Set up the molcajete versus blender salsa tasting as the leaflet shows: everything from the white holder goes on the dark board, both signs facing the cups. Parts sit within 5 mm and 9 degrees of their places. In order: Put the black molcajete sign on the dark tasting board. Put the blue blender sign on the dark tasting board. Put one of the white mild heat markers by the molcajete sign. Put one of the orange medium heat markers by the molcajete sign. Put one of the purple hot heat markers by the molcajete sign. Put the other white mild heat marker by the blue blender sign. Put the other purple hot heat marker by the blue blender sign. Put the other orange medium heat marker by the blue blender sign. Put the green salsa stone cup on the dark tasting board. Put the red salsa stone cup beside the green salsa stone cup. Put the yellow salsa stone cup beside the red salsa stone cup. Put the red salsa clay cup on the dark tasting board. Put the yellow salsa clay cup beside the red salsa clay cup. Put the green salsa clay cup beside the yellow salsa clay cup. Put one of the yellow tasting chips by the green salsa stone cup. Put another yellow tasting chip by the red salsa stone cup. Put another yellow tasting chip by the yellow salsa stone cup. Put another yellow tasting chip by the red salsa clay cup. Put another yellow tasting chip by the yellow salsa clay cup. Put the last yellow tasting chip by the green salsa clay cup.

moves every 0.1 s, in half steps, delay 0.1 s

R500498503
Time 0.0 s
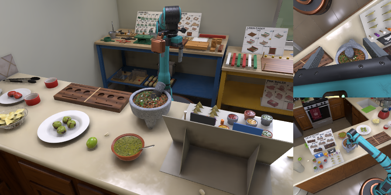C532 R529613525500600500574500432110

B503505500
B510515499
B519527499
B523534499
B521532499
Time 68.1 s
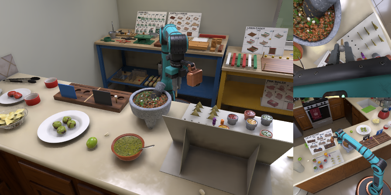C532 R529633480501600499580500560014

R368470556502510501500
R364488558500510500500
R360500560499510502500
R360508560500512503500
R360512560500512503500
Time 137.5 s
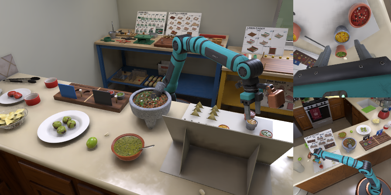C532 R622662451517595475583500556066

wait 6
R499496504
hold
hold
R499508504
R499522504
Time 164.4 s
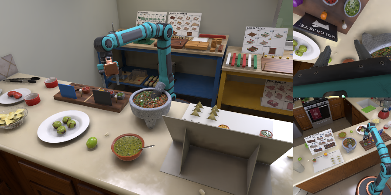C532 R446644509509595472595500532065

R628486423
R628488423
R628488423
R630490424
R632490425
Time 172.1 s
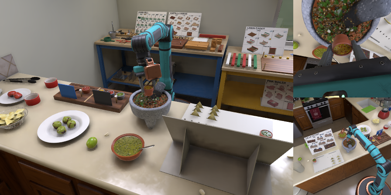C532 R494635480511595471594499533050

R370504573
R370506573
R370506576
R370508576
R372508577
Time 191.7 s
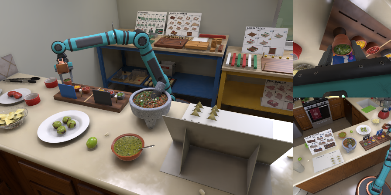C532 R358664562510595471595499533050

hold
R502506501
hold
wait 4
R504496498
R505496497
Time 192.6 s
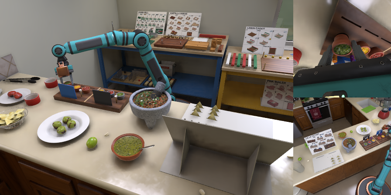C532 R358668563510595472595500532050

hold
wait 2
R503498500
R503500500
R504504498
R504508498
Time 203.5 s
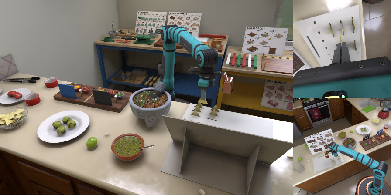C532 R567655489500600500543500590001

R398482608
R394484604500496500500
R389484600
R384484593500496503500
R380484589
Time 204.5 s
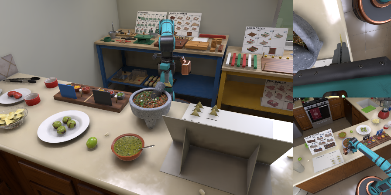C532 R521649526501600500540500592001

R359486551
R357490544
R355498537500498503500
R353508530
R353520525502498501500
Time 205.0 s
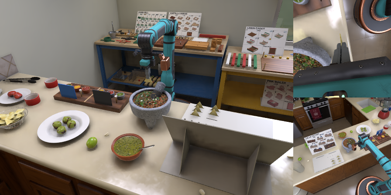C532 R493647536501600500538500593001

R357534517502498501500
R362550514
R379564510500498503500
R404576505
R435572502
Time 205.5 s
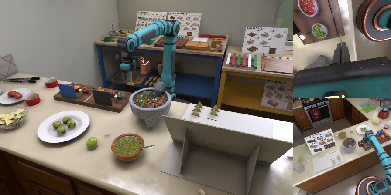C532 R464654540501600500537500593001

R465562501
R486544501
hold
hold
hold
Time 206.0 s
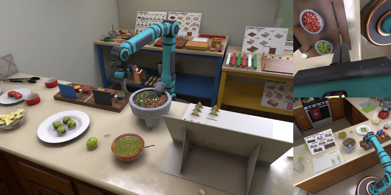C532 R456666540500600500536500593001

hold
hold
hold
hold
R503500500
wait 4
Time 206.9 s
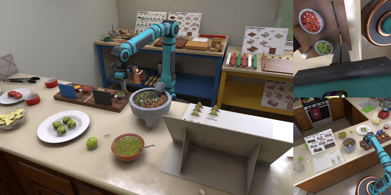C532 R456667540500600500536500593001

R500500503
R499504502
R499508502
R500510503
R502512501
R502512501
R502514501
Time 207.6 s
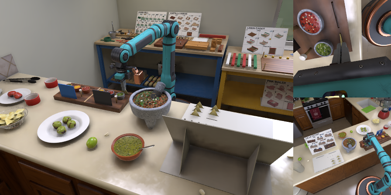C532 R456669540500600500536500593001

R502514501
R500510503
R500506503
hold
hold
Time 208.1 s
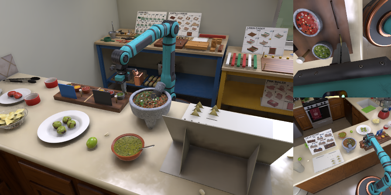C532 R456672540500600500536500593001

hold
R502498501500500500517
hold
R502496501
hold
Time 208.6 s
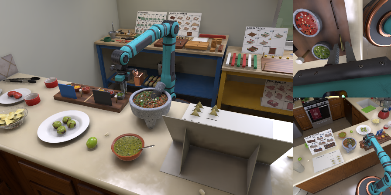C532 R456672540500600500536500593018

hold
R502486501
R502472501
R506448500
R513426500
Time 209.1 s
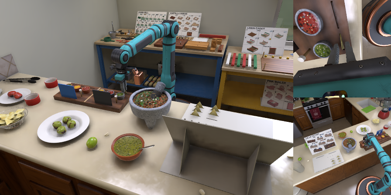C532 R456669540500600500536500593018

R541410498
R570406494
R600416490
R618430488500502500500
R629448484
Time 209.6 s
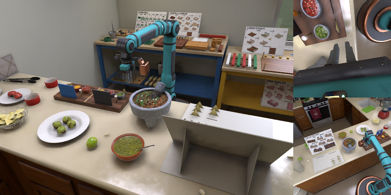C532 R468652539500600500536500593018

R635462480
R637476475498502499500
R640488472500504497500
R639498469
R639506466
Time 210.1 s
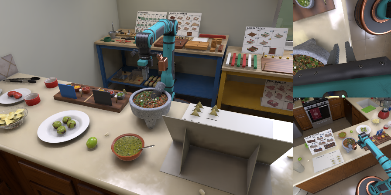C532 R495646534499600500538500592018

R639510463498502499500
R639512460498504499500
R637512456
R635512452
R634510451500502497500
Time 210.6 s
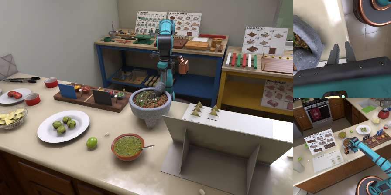C532 R522648525499600500540501592018

R633510448500502497500
R632508444
R631508441498504499500
R630510437
R628512436
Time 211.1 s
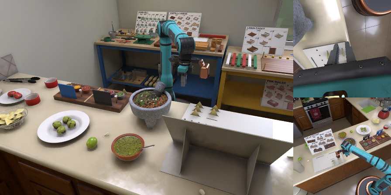C532 R549650514499600500542500591018

R625518433500502497500
R624522432500502497500
R620530429
R615538430500502500500
R604554433500502500500
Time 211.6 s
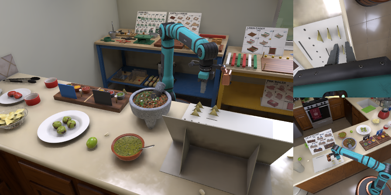C532 R574654500500600500543500590018

R590570440
R562584458
R535588477
R514576493
R503556500
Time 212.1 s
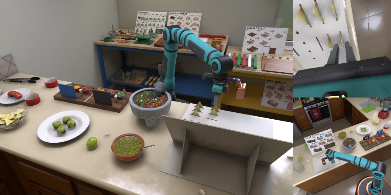C532 R589669490499600500544500590018

R499534502
hold
R500504503
hold
hold
hold
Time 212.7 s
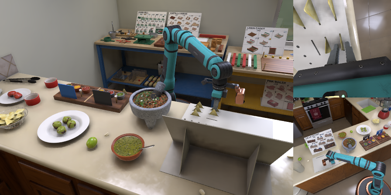C532 R589675490500600500544500590018

hold
hold
R499496504
hold
hold
R499498502498502499482
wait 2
R500498503500500500500
hold
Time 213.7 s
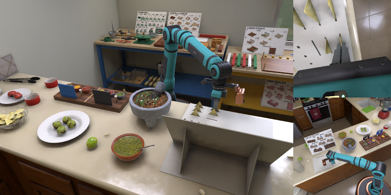C532 R589675490500600500545500589001

R500496503
R500490503
R500478503
R495456506
R487430512
R468412525
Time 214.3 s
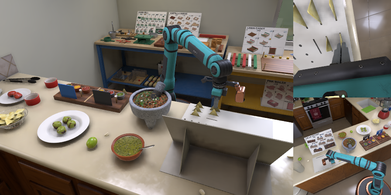C532 R588671490500600500545500590001

R441406542500498500500
R413418560
R392434571500498500500
R381452578
R377466577500498500500
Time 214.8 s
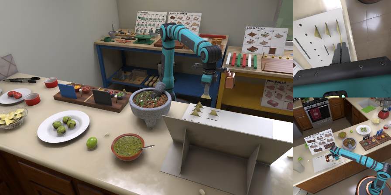C532 R573655500501600500544500590001

R373474576
R368480575500496503500
R367482573
R367484570
R366484568502498501500
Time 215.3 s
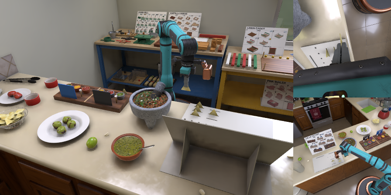C532 R547651515500600500542500591001

R363484565
R360484562500498500500
R360486560499498502500
R360486557500498503500
R360490554500496503500
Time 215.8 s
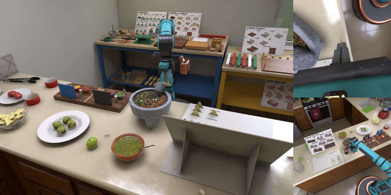C532 R519648527501600499541500591001

R357492551
R355494547
R353496546500498503500
R353500543
R353504540500498503500
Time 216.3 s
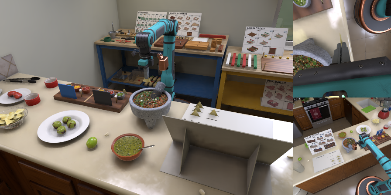C532 R490646537501600499539500592001

R351508536502498501500
R351512533503496503500
R351516531
R355526529
R360542526500498503500
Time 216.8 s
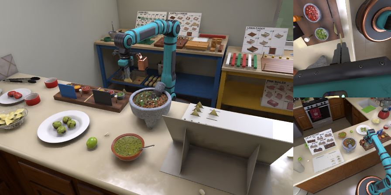C532 R460649543501600500537500593001

R378560520
R409578515
R443582509
R472570505
R487548502
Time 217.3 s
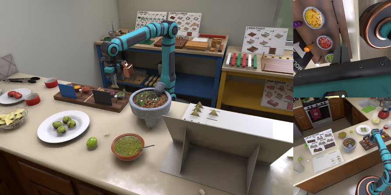C532 R440662547501600500536500593001

R497526500
hold
hold
hold
hold
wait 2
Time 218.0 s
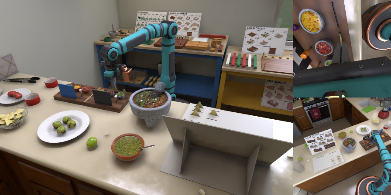C532 R439667546500600500536500593001

R502500501
hold
hold
R503498500
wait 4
R500500503
R500504503
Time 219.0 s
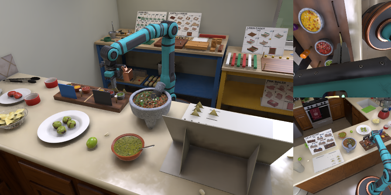C532 R439667546500600500536500593001

R500506503
R502506501
R502508501
R502510501
R502512501
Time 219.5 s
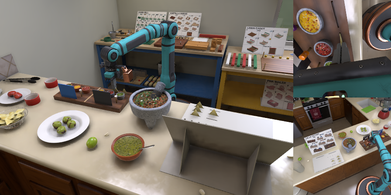C532 R439669546500600500536500593001

R502512501
R502512501
R502510501
R502506501
hold
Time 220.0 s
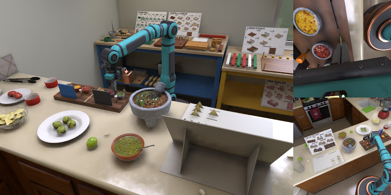C532 R439672546500600500536500593001

hold
hold
R502498501500500500517
hold
hold
hold
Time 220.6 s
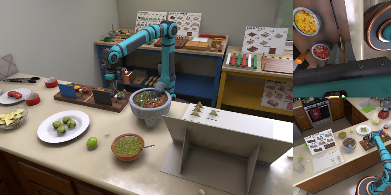C532 R439672546500600500536500593018

R502492501
R502480501
R504458501
R510434501
R530416499
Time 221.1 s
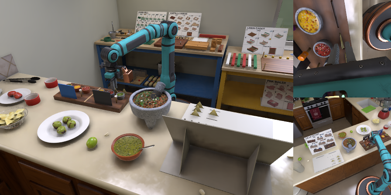C532 R440668546500600500536500593018

R564412496
R597420493500502500500
R624434490
R635448486
R640460480500502500500
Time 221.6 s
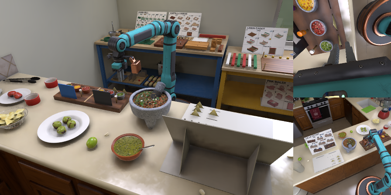C532 R455653545500600500537500593018

R643470477
R644478473500504497500
R645484471
R645490468500504497500
R643494464
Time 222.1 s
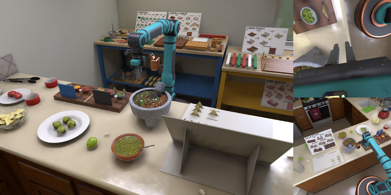C532 R484647540499600500539500592018

R643500459498504499500
R641502454
R641504452
R639506447498502499500
R639508445
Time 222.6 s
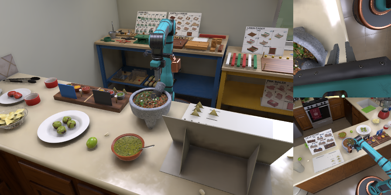C532 R513647531499600500541500591018

R637512441500504497500
R636514439
R634518435
R631522433498502499500
R628528430498502499500
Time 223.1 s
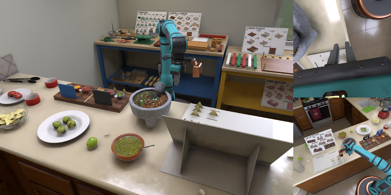C532 R540650518499600500542500591018

R625536427498504499500
R616548428
R605564432
R583578445
R553588466
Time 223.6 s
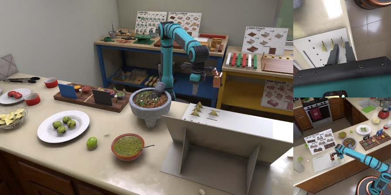C532 R563659504499600500544500590018

R527586484
R511572496
R503550500
hold
R500510503
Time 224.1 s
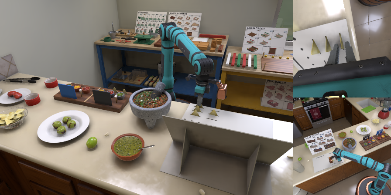C532 R569674500500600500544500590018

hold
hold
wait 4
R497496503
hold
hold
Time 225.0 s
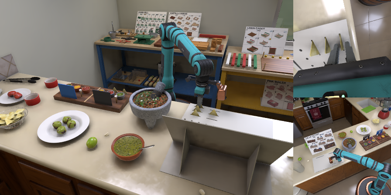C532 R568675500500600500544500590018

hold
R500498503500500500482
hold
hold
hold
hold
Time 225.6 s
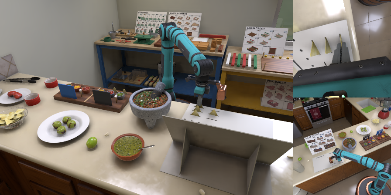C532 R568675500500600500544500590001

hold
R499496502
R499486502
R499470502
R494444508
R484422515
R457412532
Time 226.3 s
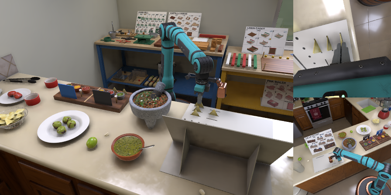C532 R568670500500600500544500590001

R429414550
R403426565
R389440571500498500500
R381452575
R377460574
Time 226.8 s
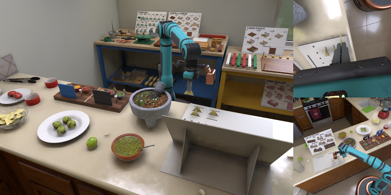C532 R551655511500600500543500590001

R373466573502498501500
R372472570
R369476567502496501500
R368480566
R365484564
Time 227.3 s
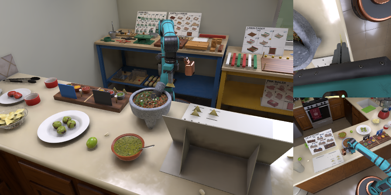C532 R526649525501600500542500591001

R363488562500498503500
R363490559500498503500
R361492555
R361494553500498503500
R359496548500496503500
